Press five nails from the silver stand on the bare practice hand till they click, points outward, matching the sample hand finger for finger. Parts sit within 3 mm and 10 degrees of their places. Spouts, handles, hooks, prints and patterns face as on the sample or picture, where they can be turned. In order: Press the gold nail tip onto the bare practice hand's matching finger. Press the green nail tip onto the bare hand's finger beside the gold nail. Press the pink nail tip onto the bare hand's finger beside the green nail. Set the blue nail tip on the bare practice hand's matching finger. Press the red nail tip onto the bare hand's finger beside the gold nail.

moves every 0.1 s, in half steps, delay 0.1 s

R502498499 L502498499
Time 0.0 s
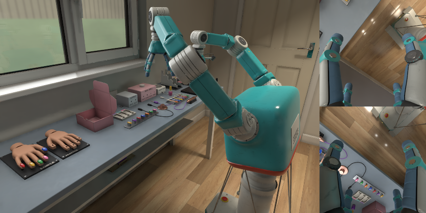C522 R555572546499600500437500422126t500427623i572500623m500572623r428500623e618534580 L504548479500600500563500578126t500573623i573500623m500427623r427500623e526530419

R502492499e494506507 L502492499
R503478497e484514517 L503478497e502484499
R503464497501500502500e477512517 L505464497e505470497
R502454499e477504511 L505454497501500502500e506460499
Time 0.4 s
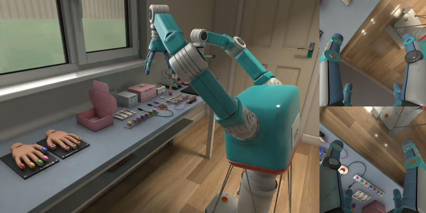C522 R555569546499600500437500422126t500427623i572500623m500572623r428500623e616535581 L504545478500600500563500578126t500573623i573500623m500427623r427500623e526528419

R502444499e479496503 L503444497e507456504
R502450499e484490498 L500450498e505458505
R500458498e488484497 L502458500e503460503
R500458500e490482498 L502458500e504460501
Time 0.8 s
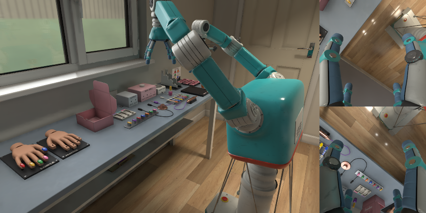C522 R556558546499600501437500422126t500427623i572500623m500572623r428500623e612534582 L504534478499600500563500578126t500573623i573500623m500427623r427500623e528519420

R502458500e490480498 L500458498e504460501
R502458499e491480496 L500458498e504460501
R500460498e493480496 L500460500e501462502
R500462500e495474495 L500462500e501462502
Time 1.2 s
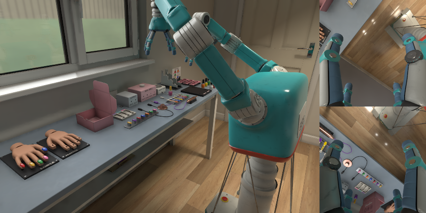C522 R555549546499600501437500422126t500427623i572500623m500572623r428500623e610530581 L504525478499600500563500578126t500573623i573500623m500427623r427500623e529510420

R500464500e499470496 L500464500e500464502
R500470500e502470499 L500470500500500500500e498464500
R500484500e501480502 L500484500499500498500e499474498
Re500494502
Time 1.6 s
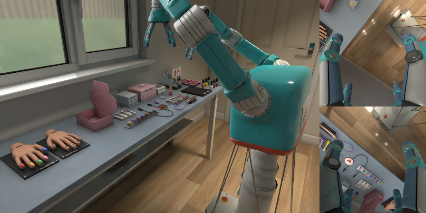C522 R555543546499600501437500422126t500427623i572500623m500572623r428500623e610523581 L504519479499600500563500578126t500573623i573500623m500427623r427500623e529502420

L500498500500500500500
hold
R502494499500500500500
hold
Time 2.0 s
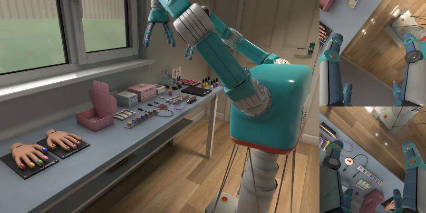C522 R555543546499600501437500422126t500427623i572500623m500572623r428500623e610523581 L504519479500600500563500578126t500573623i573500623m500427623r427500623e529501421

R500496498
hold
hold
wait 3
B500500503
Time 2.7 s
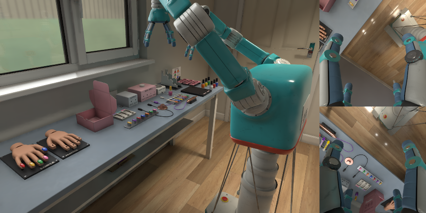C522 R555543546499600501437500422126t500427623i572500623m500572623r428500623e610523581 L504519479500600500563500578126t500573623i573500623m500427623r427500623e529500420

B502500509
B504500520
L501498496 B505501531
B507502539
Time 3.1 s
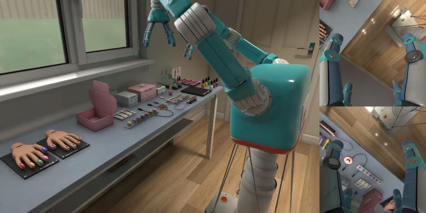C522 R553543545499600500439500421126t500427623i572500623m500572623r428500623e607523581 L503519477500600500561500579126t500573623i573500623m500427623r427500623e530500419

B509503544
B510505550
R499498498 B511506556
R501496496500498500500 L503496497 B512509558
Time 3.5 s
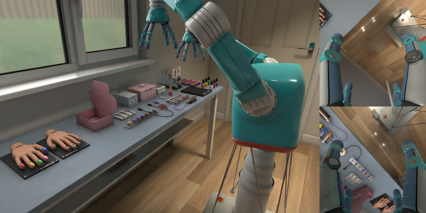C522 R541543536499600500451500413126t500427623i572500623m500572623r428500623e589523579 L503519460500600500549500587126t500573623i573500623m500427623r427500623e538501407

L500498498 B514511557
B515514559
B515516559
R500498498 B516519557
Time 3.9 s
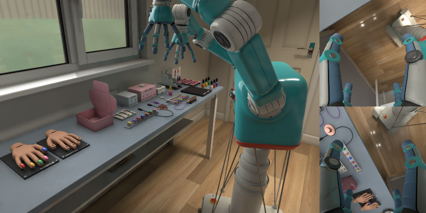C522 R527543518499600500474500404126t500427623i572500623m500572623r428500623e563523571 L506519436500600500527500596126t500573623i573500623m500427623r427500623e553501392

B517522556
L498498500 B518524557
B519526556
B519528552
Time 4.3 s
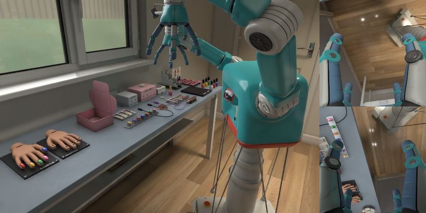C522 R515543497499600500497500400126t500427623i572500623m500572623r428500623e538523558 L515519412500600500504500600126t500573623i573500623m500427623r427500623e570501381

L500498500 B517530547
B515532542
B514535535
B513537527
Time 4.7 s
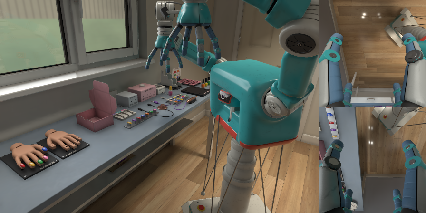C522 R508543477499600500518500402126t500427623i572500623m500572623r428500623e517523541 L526519394500600500482500598126t500573623i573500623m500427623r427500623e586501375

B510538520
B508539512
R503496503500502500500 B506541503
L501496502 B504542494
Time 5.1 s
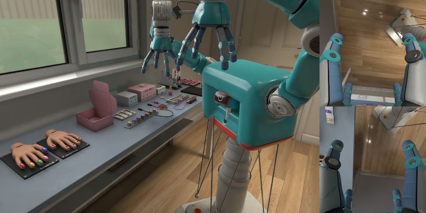C522 R505543463499600500531500405126t500427623i572500623m500572623r428500623e506523528 L533519384500600500470500595126t500573623i573500623m500427623r427500623e596501373

hold
L501496502 B500543482
B499542484
B499541483
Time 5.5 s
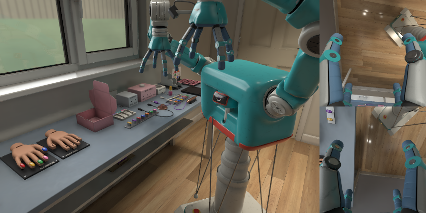C522 R503543465499600500528500404126t500427623i572500623m500572623r428500623e506523529 L530519384500600500471500596126t500573623i573500623m500427623r427500623e593501373

B499540476
B500539469
B501538464
R500498500 L500498498 B501537451
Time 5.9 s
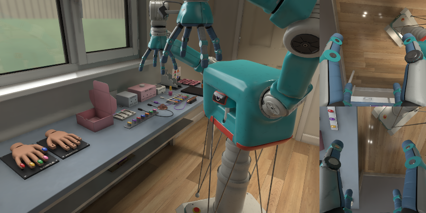C522 R502543471499600500522500402126t500427623i572500623m500572623r428500623e509523535 L523519389500600500478500598126t500573623i573500623m500427623r427500623e585501373

B501536441
R499498506 B501533444
L500498498 B502531441
B503529433
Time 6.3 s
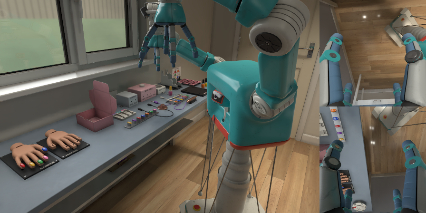C522 R501543487499600500506500400126t500427623i572500623m500572623r428500623e518523549 L508519402500600499494501600126t500573623i573500623m500427623r427500623e566501376

R499498504 B504527426
B505525420
L500498500 B505522419
B505519417
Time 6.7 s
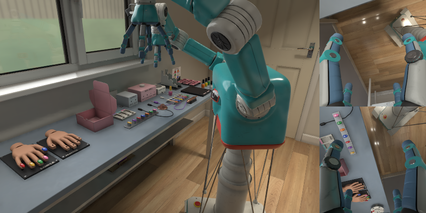C522 R502543506499600500485500401126t500427623i572500623m500572623r428500623e531523564 L492519422500600500515500599126t500573623i573500623m500427623r427500623e543501385

R501498502 B506517417
B507514418
B508511417
B508508417
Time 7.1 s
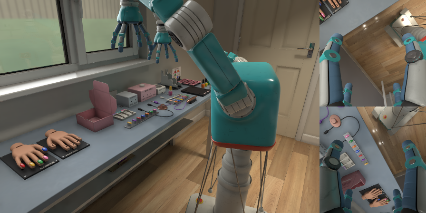C522 R509543528499600500461500408126t500427623i572500623m500572623r428500623e551523577 L478519449500600500539500592126t500573623i573500623m500427623r427500623e519500400

L501498502 B508506417
B508503422
B508500427
B508498431
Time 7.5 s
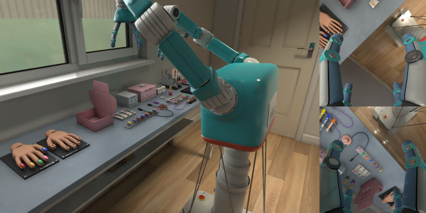C522 R519543548499600500441500419126t500427623i572500623m500572623r428500623e571523585 L471519478500600500559500581126t500573623i573500623m500427623r427500623e499500421

B507496436
L500498498 B506494443
B505492452
B504489460
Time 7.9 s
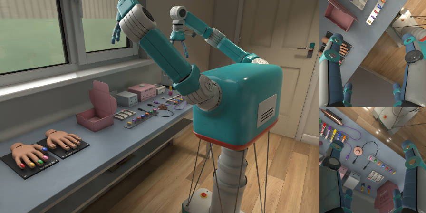C522 R530543563499600500426500433126t500427623i572500623m500572623r428500623e589523589 L469519504500600500574500567126t500573623i573500623m500427623r427500623e485500443

B503488467
B502486474
B502485478
B502484483
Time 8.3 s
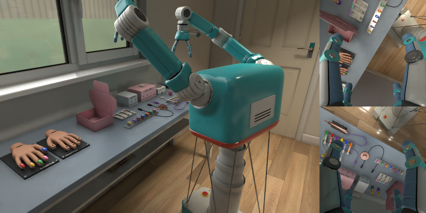C522 R536543570500600500419500441126t500427623i572500623m500572623r428500623e598523589 L469519518500600500581500559126t500573623i573500623m500427623r427500623e479501455

R500496498 L501496494 B502483489
hold
L503496497
hold
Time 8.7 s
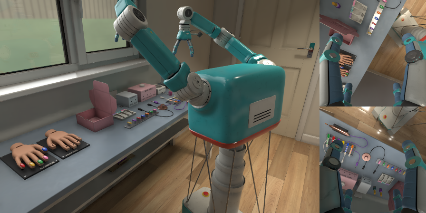C522 R539543571500600500418500443126t500427623i572500623m500572623r428500623e601523589 L470519520500600500582500557126t500573623i573500623m500427623r427500623e478501457

L502498500
hold
hold
hold
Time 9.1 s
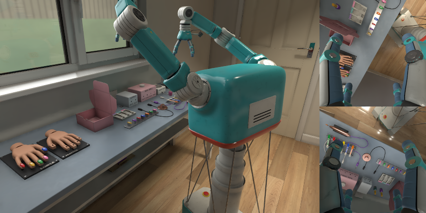C522 R539543571500600501417500444126t500427623i572500623m500572623r428500623e601523589 L471519521500600500583500556126t500573623i573500623m500427623r427500623e478501458

B500500500
Li505500498r495500498
Li512500494r488500494
R499498498 L500498498i516500491r484500491
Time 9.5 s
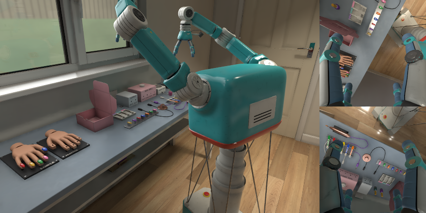C522 R540543571500600501417500444126t500427623i572500623m500572623r428500623e602523588 L471519521500600500583500556126t500573623i574500623m500427623r426500623e478501458

L496500499i513500492
Li511500492r489500492
Li510500492r490500492
L503496497i507500494
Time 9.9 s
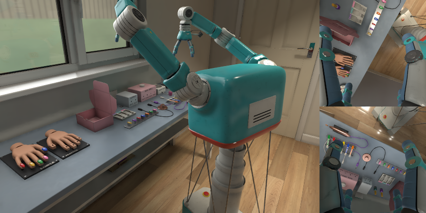C522 R539543571500600500417500444126t500427623i572500623m500572623r428500623e601523588 L471519521500600500583500556126t500573623i589500614m500427623r411500614e478501458

hold
L502498500
R502496499 L504498501502500499500
L506500508503502497500
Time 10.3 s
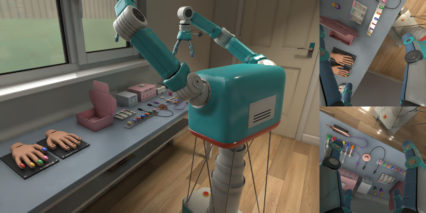C522 R539543571500600500417500444126t500427623i572500623m500572623r428500623e601523588 L471519521500600500583500556126t500573623i596500608m500427623r404500608e478501458

L509504513506504493500
R502498500 L514508518511506490500
L520508521513506487500
L524510527516508483500
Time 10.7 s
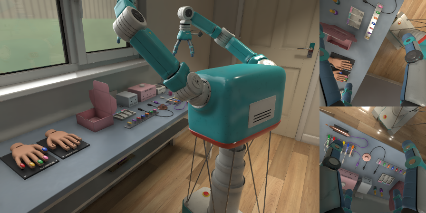C522 R539543571500600500417500444126t500427623i572500623m500572623r428500623e601523589 L473520524505600505584494554126t500573623i596500608m500427623r404500608e477502458

L529510532519508480500e489510493
L535508535524508477500e490510491
L541506537525508473500e487514493
L546500540528508468500e483518492
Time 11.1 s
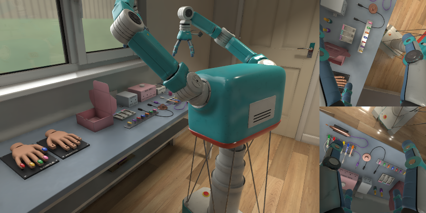C522 R539543571500600500417500444126t500427623i572500623m500572623r428500623e601523589 L479523531520596518585474546126t500573623i596500608m500427623r404500608e475504457

L550494541529506464500e482520491
L552488539530504460500e482520491
L552478539533500457500e482522489
L548468538532496452500e481524487
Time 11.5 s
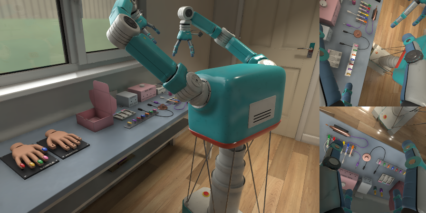C522 R539543571500600500417500444126t500427623i572500623m500572623r428500623e601523589 L491522541546581536575443533126t500573623i596500608m500427623r404500608e471508456

L542458537531492448500e481526487
L535450535532488446500e481526485
L523444532530484444500e481528483
L509440529527478441500e482528481
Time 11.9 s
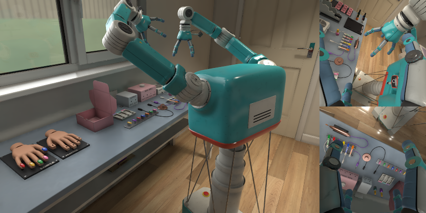C522 R539543571500600500417500444126t500427623i572500623m500572623r428500623e601523589 L501513550568548556545413519126t500573623i596500608m500427623r404500608e467513453

L491440527521474437500e482528479
L473446524517468436500
L455454524511464437500
L440466520505460435500
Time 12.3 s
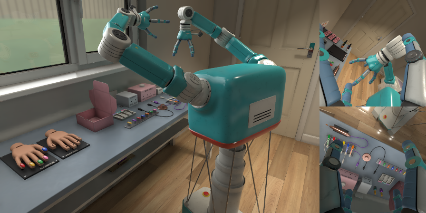C522 R539543571500600500417500444126t500427623i572500623m500572623r428500623e601523589 L499500557567504574498400508126t500573623i596500608m500427623r404500608e463519448

L428482517499458436500
L424496515492456438500
L430502510487458441500
L444502503487462445500
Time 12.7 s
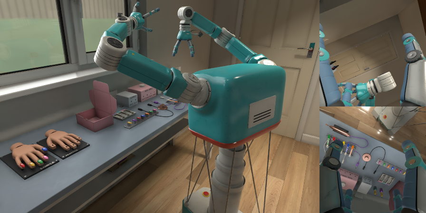C522 R539543571500600500417500444126t500427623i572500623m500572623r428500623e601523589 L483495562536479591451413500126t500573623i596500608m500427623r404500608e461525443

L463498499486464449500e500504492
L477496494483468451500e500502500
L482504491479470450500e500500502
L472522487476470447500e499500504
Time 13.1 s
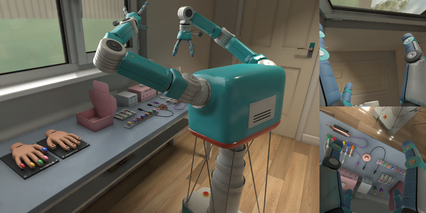C522 R539543571500600500417500444126t500427623i572500623m500572623r428500623e601523589 L473496563502483598421439491126t500573623i596500608m500427623r404500608e461526441

L459548482470468443500e498504501
L446572475465466442500e496510499
L444588468461464441500e497510497
L448598459461462441500e497510497
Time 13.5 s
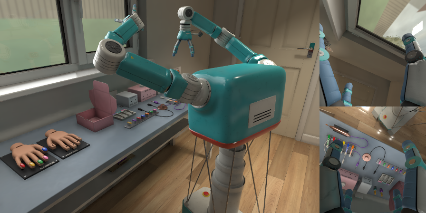C522 R539543571500600500417500444126t500427623i572500623m500572623r428500623e601523589 L464507559476510597406473479126t500573623i596500608m500427623r404500608e460528441

L459600449460462445500e495512495
L471598442457464448500e495512495
L483590436458466453500e497510495
L494582431459470457500e497512495
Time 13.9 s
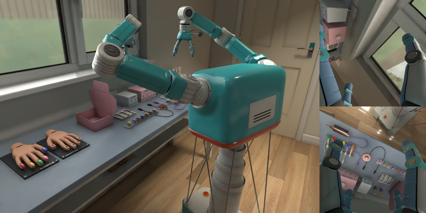C522 R539543571500600500417500444126t500427623i572500623m500572623r428500623e601523589 L454530548464551578410504456126t500573623i596500608m500427623r404500608e459530440

L503570429460474461500e497510495
L507560428461476466500e497508495
L513550431464478471500e497510497
L516542434465480475500
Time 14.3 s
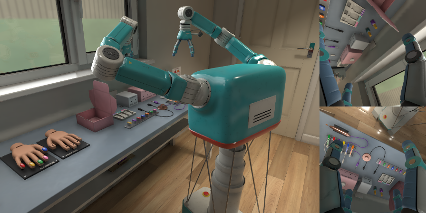C522 R539543571500600500417500444126t500427623i572500623m500572623r428500623e601523589 L454548532470581551424512436126t500573623i596500608m500427623r404500608e459532439

L515532440468484478500
L516524444472486481500
L517518448473488483500
L513512456477492486500e498506501
